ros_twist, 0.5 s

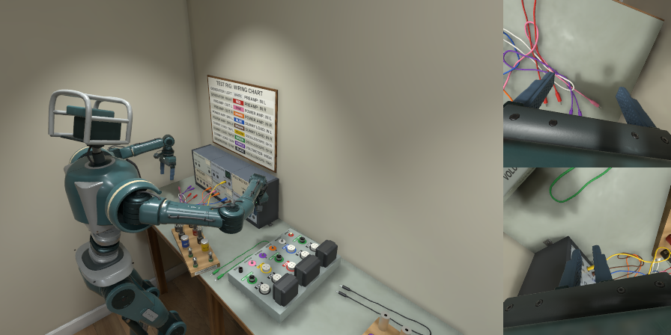R 553 -241 955, 9 28 -96, -95 32 1, 19. L 460 394 958, -21 -1 -98, -2 100 0, 98. Base. Camera -244 -1115 1779, 60 66 -44, 73 -68 -2

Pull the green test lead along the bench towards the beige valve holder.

right_twist: {linear: {x: 0.052, y: -0.118, z: -0.118}, angular: {x: -0.04, y: -0.01, z: 0.42}}
right_gripper: {position: 0.019}
left_twist: {linear: {x: 0.000, y: 0.000, z: 0.000}, angular: {x: 0.00, y: 0.00, z: 0.00}}
left_gripper: {position: 0.098}
cmd_vel: {linear: {x: 0.000, y: 0.000}, angular: {z: 0.000}}
